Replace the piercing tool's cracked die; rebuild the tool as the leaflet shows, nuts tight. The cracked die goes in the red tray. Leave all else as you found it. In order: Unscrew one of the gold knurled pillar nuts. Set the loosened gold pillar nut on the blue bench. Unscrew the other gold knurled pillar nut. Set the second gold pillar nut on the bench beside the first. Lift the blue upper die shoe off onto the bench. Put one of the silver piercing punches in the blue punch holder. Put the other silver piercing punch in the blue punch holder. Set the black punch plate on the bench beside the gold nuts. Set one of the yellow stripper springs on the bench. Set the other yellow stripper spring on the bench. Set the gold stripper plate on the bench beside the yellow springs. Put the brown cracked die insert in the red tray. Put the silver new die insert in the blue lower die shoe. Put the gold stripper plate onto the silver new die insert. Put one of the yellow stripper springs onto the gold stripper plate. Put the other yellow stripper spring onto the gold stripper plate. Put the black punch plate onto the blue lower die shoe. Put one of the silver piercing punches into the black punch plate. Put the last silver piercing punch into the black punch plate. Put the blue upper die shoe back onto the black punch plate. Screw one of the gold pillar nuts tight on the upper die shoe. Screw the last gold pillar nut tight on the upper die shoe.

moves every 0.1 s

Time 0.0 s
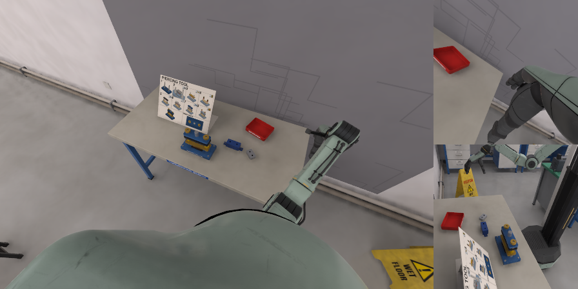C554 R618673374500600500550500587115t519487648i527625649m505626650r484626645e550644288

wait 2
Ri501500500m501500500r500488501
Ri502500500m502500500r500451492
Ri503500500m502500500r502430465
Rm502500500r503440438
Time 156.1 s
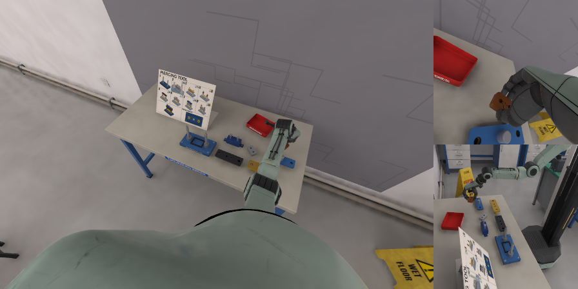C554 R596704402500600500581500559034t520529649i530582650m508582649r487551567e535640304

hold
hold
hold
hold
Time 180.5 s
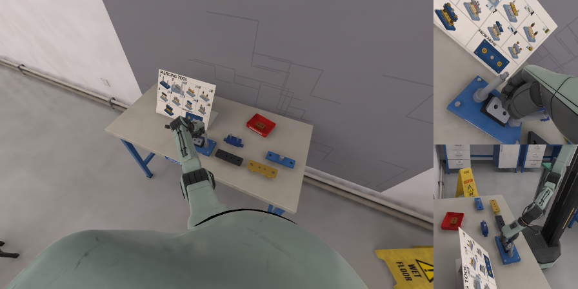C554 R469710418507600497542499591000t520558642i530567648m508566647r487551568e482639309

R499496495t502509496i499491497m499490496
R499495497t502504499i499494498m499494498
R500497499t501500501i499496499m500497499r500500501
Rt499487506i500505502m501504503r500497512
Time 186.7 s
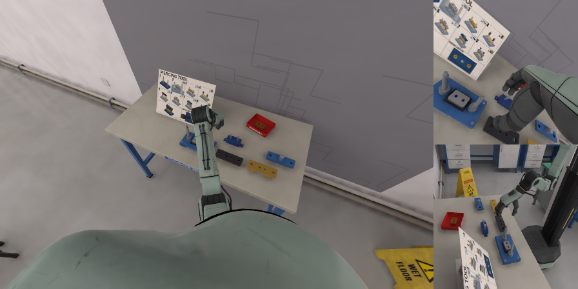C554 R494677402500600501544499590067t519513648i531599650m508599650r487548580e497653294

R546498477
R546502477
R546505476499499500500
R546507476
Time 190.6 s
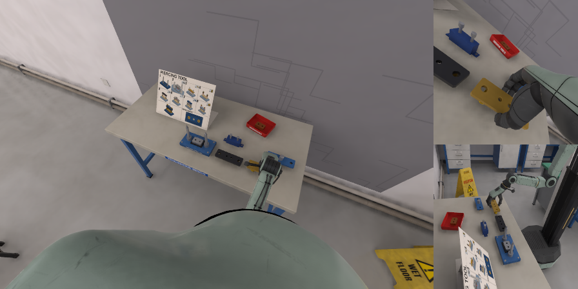C554 R562716366500600500543500591051t519520649i531591650m508591650r487548580e513665261

Rt500499500i500499500m500499500
Rt501512498i499494499m500494498r500500498
Rt502526495i499488498m499488496r500500496
Rt503536491i498483497m499483495
Rt503534491i498483496r500500496
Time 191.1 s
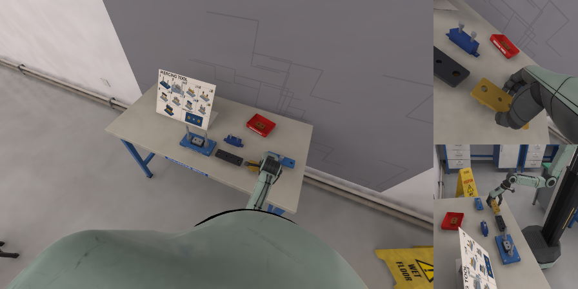C554 R562716366500600500542500591048t519523648i530590650m508590650r487548576e513665261

R500499500t503535491i498481496m500482495r500500497
Rr500500497
Rr500501497
hold
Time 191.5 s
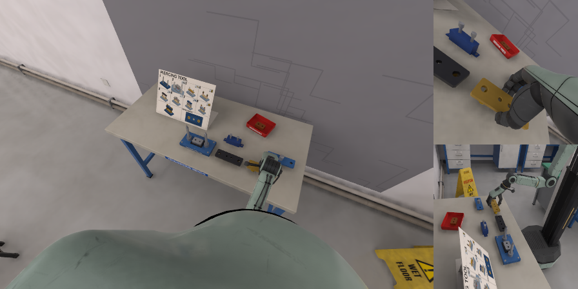C554 R562716366500600500543500591048t519522649i530589650m508589650r487549572e513665261

Rt503536490r500501497
hold
R499499499r500501497
hold
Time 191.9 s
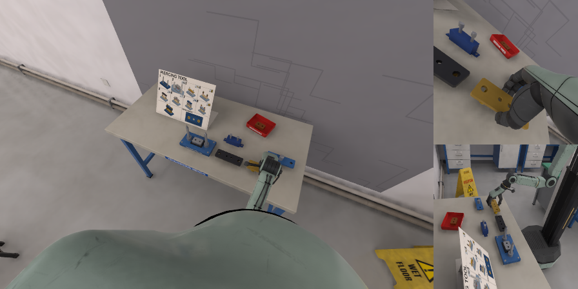C554 R562716366500600500543500590048t519523649i530589650m508589650r487550569e513665260

hold
Rr499502499
hold
R500498500
R500493500
R499486500
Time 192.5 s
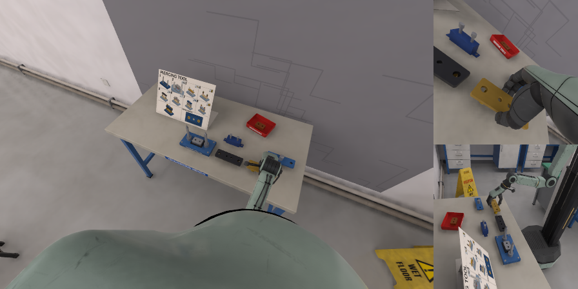C554 R562715365500600500543500591048t519522649i530589650m509589650r486552567e513665260

R497474502
R493463504
R483458509
R474460515
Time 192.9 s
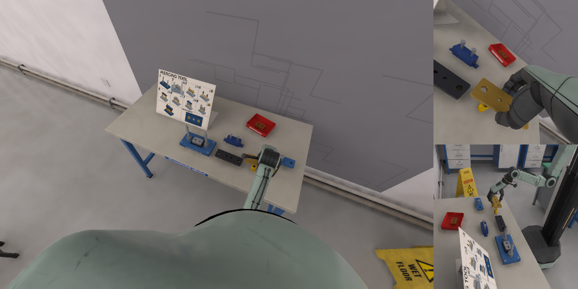C554 R556700368500600500543499590048t519522649i530589650m509589650r486552567e513664262

R465466519
R460472522
R457477523
R456481523
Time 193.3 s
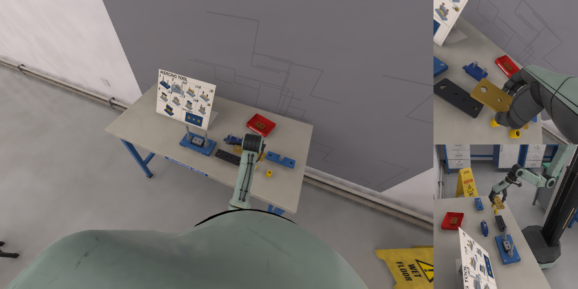C554 R539689378501600500543500590048t519522649i530589650m509589650r486552567e511663269

R455485524
R454488524500500501500
R454490524
R454491525
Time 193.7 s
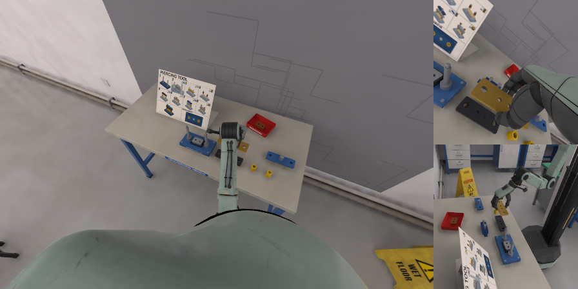C554 R521685388500600500543500590048t519522649i530589650m509589650r486552567e507660279

R454492524
R454492524
R454492524
R454491524
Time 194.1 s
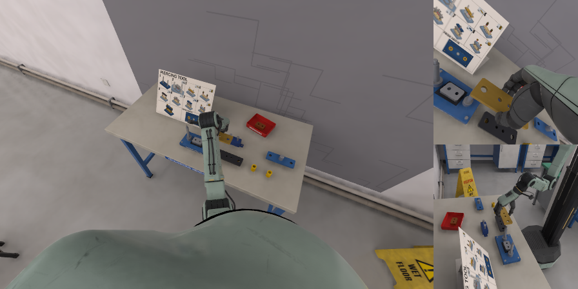C554 R498683401500600499543500590048t519522649i530589650m509589650r486552567e499655290

R454492524
R455492524501501500500
R458493522
R462495519
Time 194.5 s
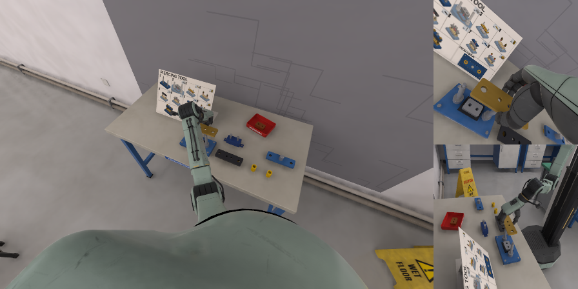C554 R479681411501600500544500590048t519522649i530589650m509589650r486552567e490647301

R470500515
R478504511
R488507506t505536490i499482496m499482494
R495506502
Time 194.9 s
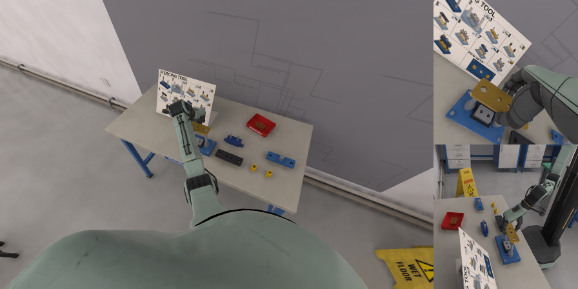C554 R470684416500600500544500590048t520522649i531589650m509589650r486552567e485643306

R499503500
hold
hold
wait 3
R501497499
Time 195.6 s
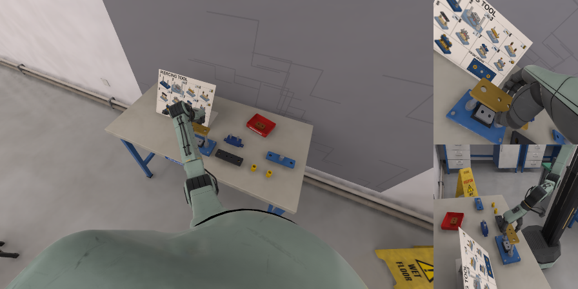C554 R470685416500600500544500590048t520522649i531589650m509589650r486552567e485643305

hold
hold
R500497499
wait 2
R501502499499499500500
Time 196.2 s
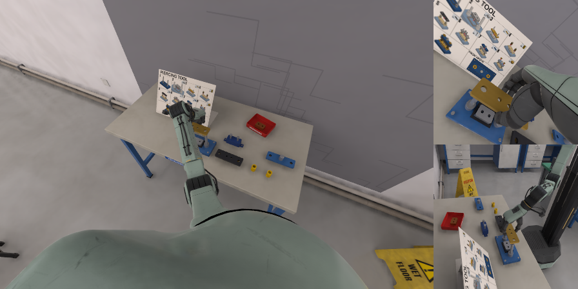C554 R470685416500600500544500590048t520522649i531589650m509589650r486552567e485643305

R501507499
R501510500499500501500t502536490m499483495
R500512500
R500513500
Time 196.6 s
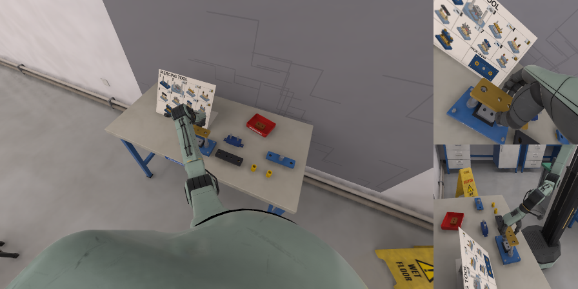C554 R470691416499600498543502590048t519522649i531589650m509589650r486552567e486643305

R500515499
R500518499
R500524498
R500526499
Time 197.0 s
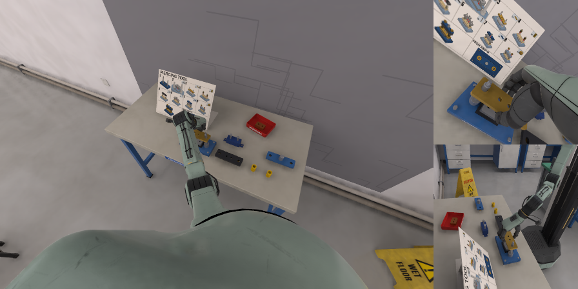C554 R470701416499600498543502590048t520522649i531589650m508589650r486552567e486643305

R500527499
R500523499
R500518498
R500511499
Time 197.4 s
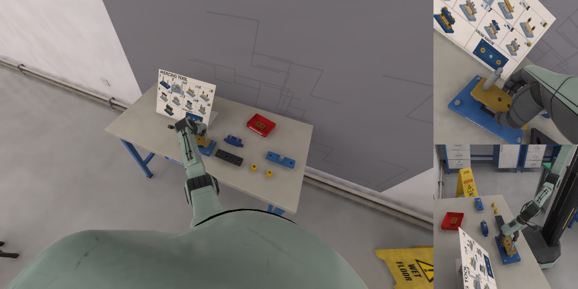C554 R470712416499600498543502590048t520522649i531589650m508589650r486552567e486643305

R500506499
R500502499
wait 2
R500499499t502527494i499486498m499486496
Rt501509499i500495500m500495499
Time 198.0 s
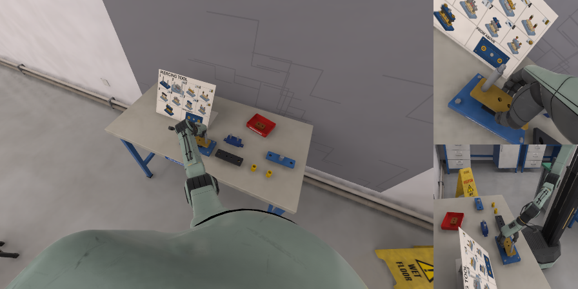C554 R470713416499600499543501590048t519522649i531589650m508589650r486552567e486643306

Rt500499500i500501500m500501500
hold
Rm500501500
R500499499t500500499i500501500
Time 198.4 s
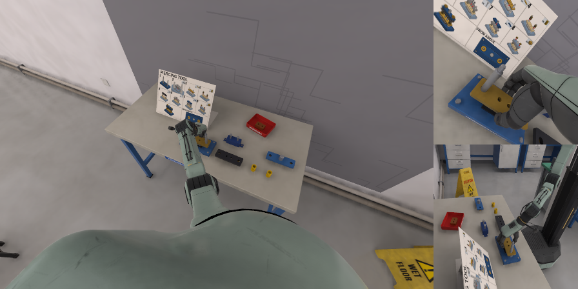C554 R470713416499600499543501590052t520520649i531591650m508592650r486552567e486643306

R500494499t500498500i500502500m500502500
R500487499t500493500i500506500m500506500r500498503
R500476499t500492500i499509499m500510499r501497507
R501467500t500494500i499506500m500506499r501497508
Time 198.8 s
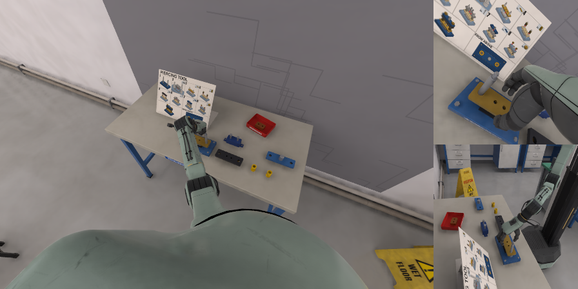C554 R470707416499600499543501590063t519515649i531597650m508597650r486550570e486644305

R502465500t500498500i500502500r501498508
R504468498m500499500
R511475494i500499500r500500503
R521483489r500500502
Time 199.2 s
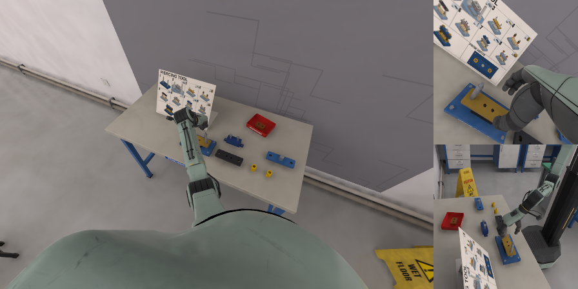C554 R474692414499600499543501590068t519513649i531599650m508599650r487548579e487645303

R534493482500501500500
R542500477
R546506475500501499500
R547509475500502499500
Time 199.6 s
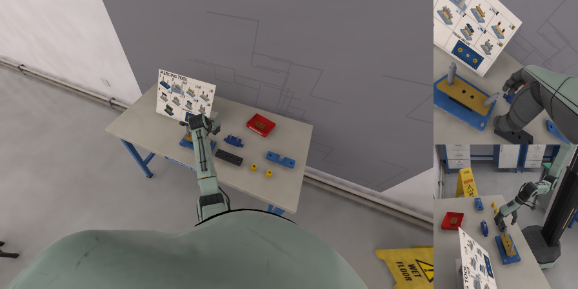C554 R489692405500600500544500590067t519513649i531599650m508599650r487548580e495653293

R547511474499502500500
R546511474499502500500
R546510475500502500500
R547510475500502499500
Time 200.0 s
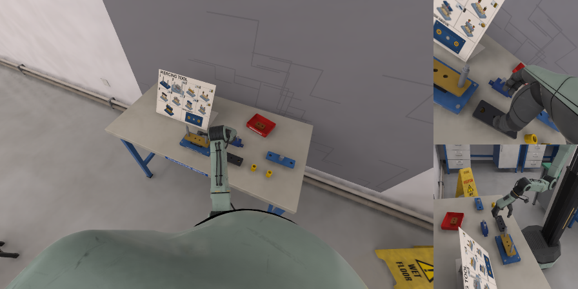C554 R510697394499600500547500588067t519513649i531599650m508599650r487548580e503659281

R547510475500502499500
R546510475500502500500
R546510475500502500500
R545510475500502499500
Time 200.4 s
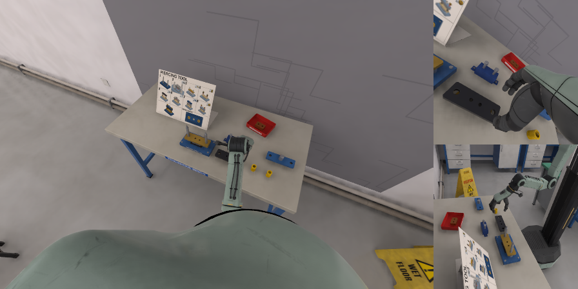C554 R533702381499600500549500587067t519513649i531599650m508599650r487548580e508663270

R543509476
R539508478500501499500
R532509482
R524510487499501500500
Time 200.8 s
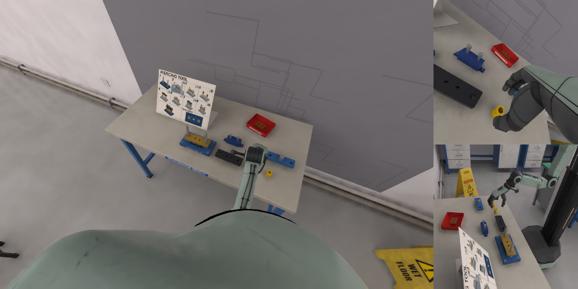C554 R549706372500600500550500586067t519513649i531599650m508599650r487548580e511664263

R514510493
R506508497500501499500
R502505498
hold
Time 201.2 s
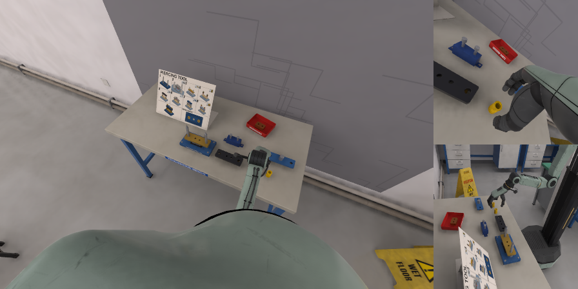C554 R552709370500600500551500586067t519513649i531599650m508599650r487548580e511665262

hold
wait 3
R500500501
R500501501
hold
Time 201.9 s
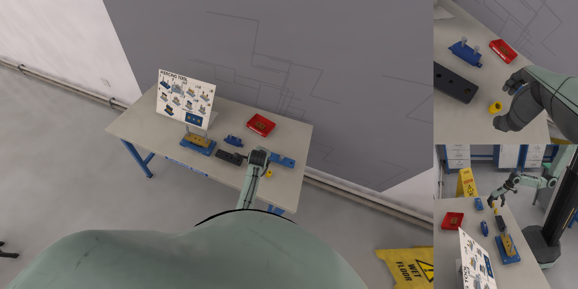C554 R552709370500600500551500586067t519513649i531599650m508599650r487548580e511664262

hold
hold
R500503500t500504500i500497500m500497500
R500508500t500507500i500493500m500493500
R500514500t500510500i500490500m500490500
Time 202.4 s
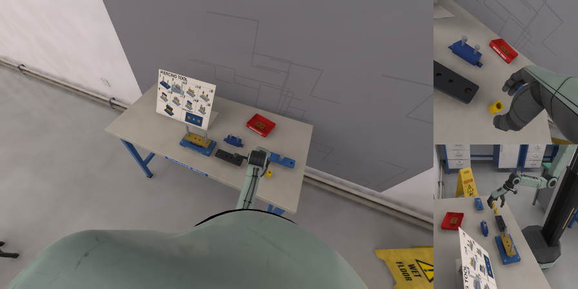C554 R552711370500600500551500586061t520516649i531596650m508596650r487548580e511665262

R500519500t500501500i500499500m500499500
R500518500t500509499i500496499m500496499r500500499
R500515500t500499500i500498500m500498500r499500500
R500511500t500503500i500495500m500495500
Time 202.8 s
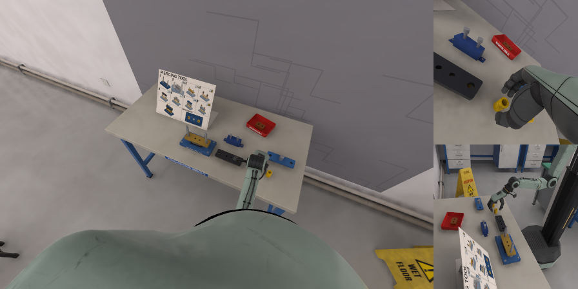C554 R552718370500600500551500586048t520523648i531590650m508590649r487548579e511665261

R500507500t500502500i500499500m500499500
Rt501517497i499493499m499493498r500501498
Rt500500501i500499500m500499500r501500500
Rt500498501m500501501
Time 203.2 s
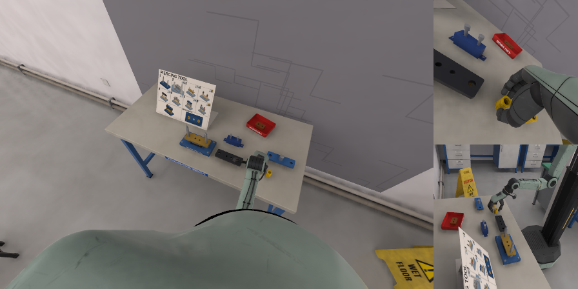C554 R552720370500600500551500586034t520532647i530585649m508585649r486549578e511665261

Rm500502501
Rt500501500i500499500m500499500r500500501
Rt500506500i500496500m500495500
hold
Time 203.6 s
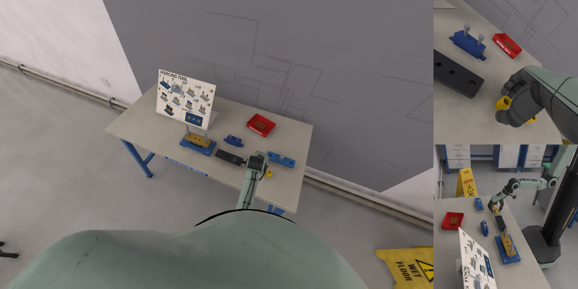C554 R552720370500600500551500586039t520528649i530585650m508586650r487548580e511665261

Rt500505500i500496500m500496500
Rt500505500i500496500m500495500
Rt500504500i500496500m500495500
Rt500504500i500496500m500495500
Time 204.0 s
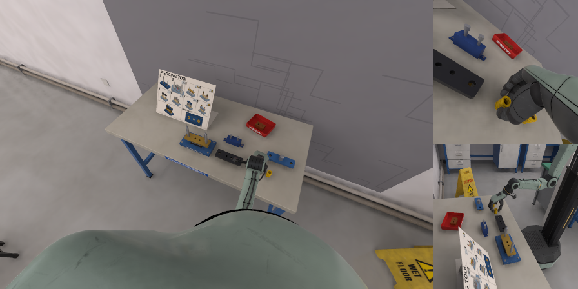C554 R552720370500600500551500586026t520534649i530580650m508579650r487548580e511665261

Rt500504500i500496500m500495500
Rt500505500i500496500m500495500
Rt499500500i500496500m500501500
Rt500504499i500499500m500498499
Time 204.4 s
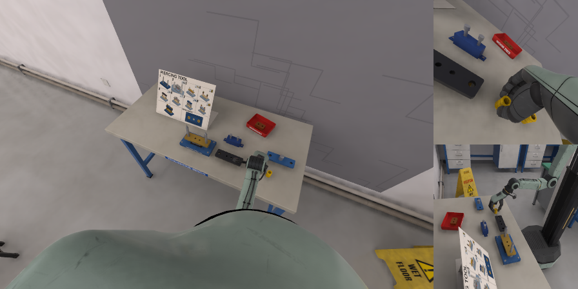C554 R552720371500600500551500586022t520536649i531576650m508576650r487548580e511665261

Rt501512497i499496499m500494498r500500497
Rt502517495i499495498m500492497r500500496
Ri499494498
Ri499493498m499492497r500500496
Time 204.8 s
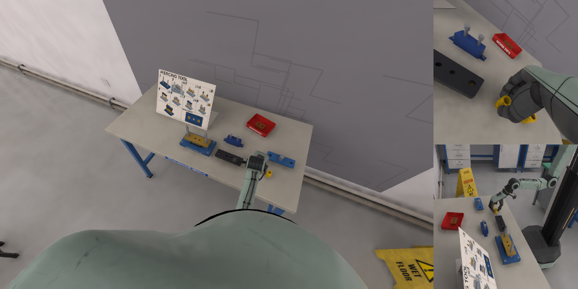C554 R552720370500600500551500586019t520538649i530576650m508576650r487548576e511665261

hold
R500495500t501514496r500500497
R499488500m500492497r500501497
R497477501
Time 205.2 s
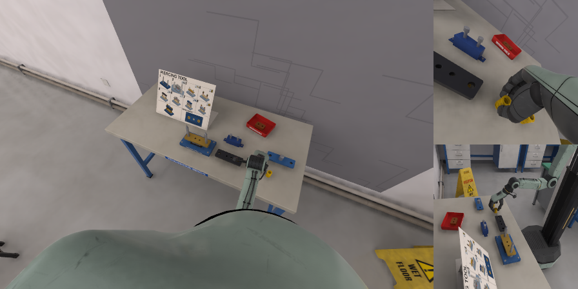C554 R552718370500600500551500586019t520538649i530576650m508576650r487549572e511665261

R494468502500499500500r500501497
R487462507t501515496i499492498r500501497
R479460512t501517495i499491498m500491497
R472462516499499500500t501519494i499490497m500490496r500501498
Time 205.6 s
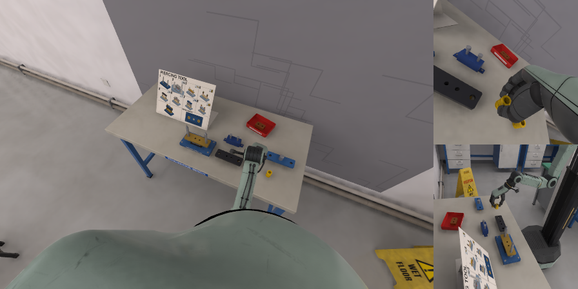C554 R547704373500600501551499586019t520538649i531576650m508576650r487550569e510664264

R466467519t502520494m500489496r499502499
R461473521500499501500
R459477522500499501500r500501499
R458480523500498500500
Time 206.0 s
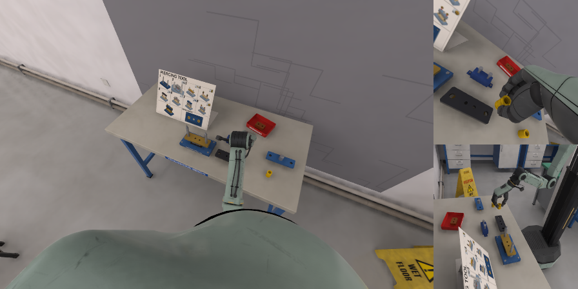C554 R530689382500600500550500587018t520538649i531575650m509575650r486552568e508662273

R457483523
R456486523500499501500
R456488524500499501500
R456490524500498500500
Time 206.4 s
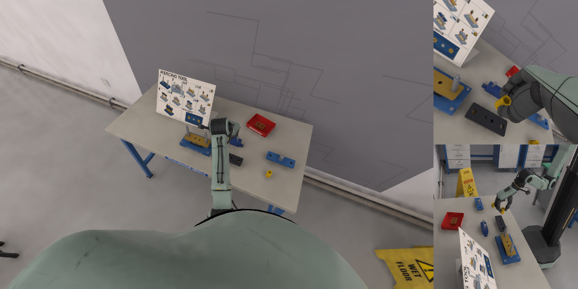C554 R511683393500600500548500588018t520538649i531575650m509575650r487552567e503658284

R455491524
R455491523500499501500
R455492523500498501500
R455493524
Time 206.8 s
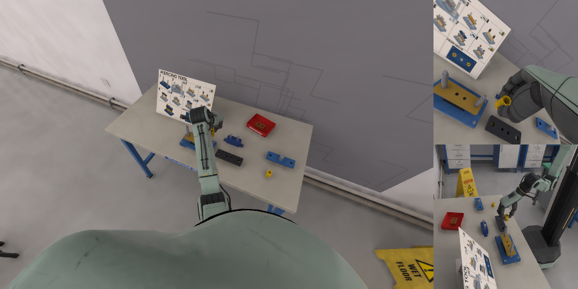C554 R491679404500600500546500589018t520538649i531575650m509575650r487552567e495652295

R455493524
R455492523501499500500
R456492523
R459494522501499501500t503521493
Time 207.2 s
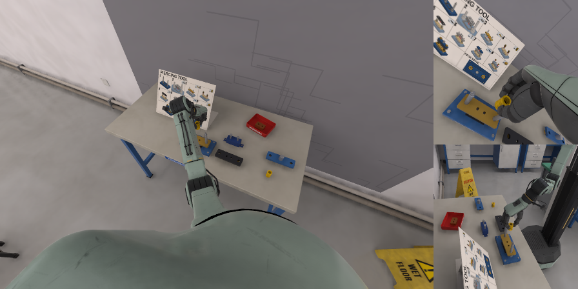C554 R471676415501600500545500589018t520538649i531575650m509575650r487552567e485642306

R463496519
R471502515500499500500
R479507511
R489509507
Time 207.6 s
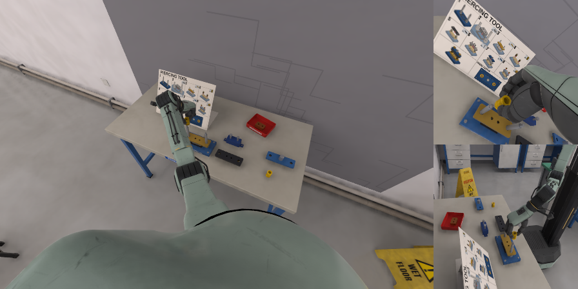C554 R457677422501600499544501590018t520538649i531575650m509575650r487552567e478633314

R496508503
R499504500
R500501499501500501500t502517495i498492497m499491496
Rt502514496i498493498m499492497
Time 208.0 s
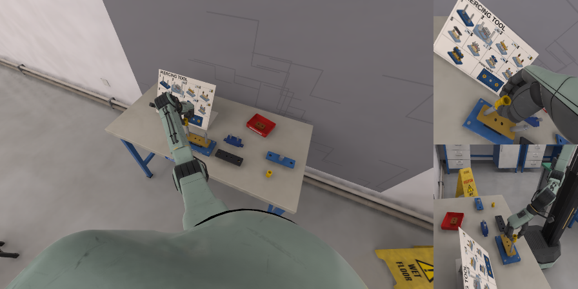C554 R456680423500600500544500590018t520538649i531576650m508575650r487552567e477633314

R501500500
hold
hold
R500505500
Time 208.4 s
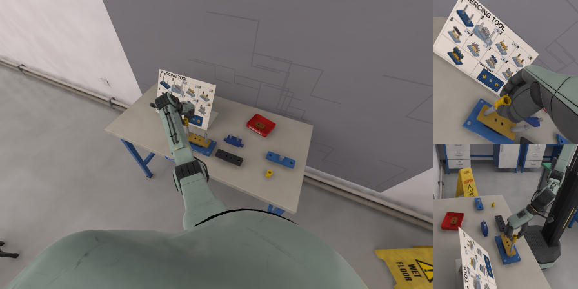C554 R456680423500600500544500590019t521538649i530576650m508575650r487552567e477633313

R500511499501500499500
R500514499
R500517499
R501519500
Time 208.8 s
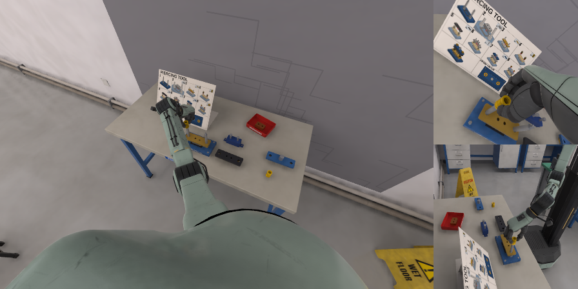C554 R456686423501600501544499590019t521538649i530576650m508575650r487552567e477634313

R501521500
R500525500t501515496i499492498
R500529499t501517495i499491497m500491497
R500528499t501519494i499490497m500490496
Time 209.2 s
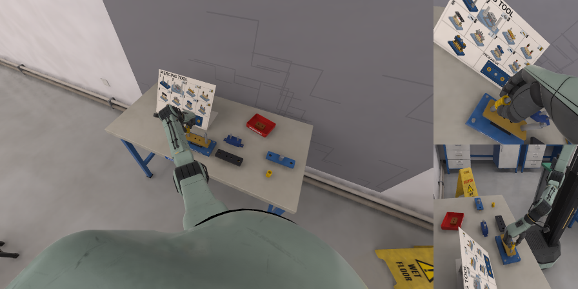C554 R456697422501600501544499590018t521538649i531576650m508575650r487552567e477634313

R500524500t501520494i498489497
R500517500i498490497
R500510500
R500504500
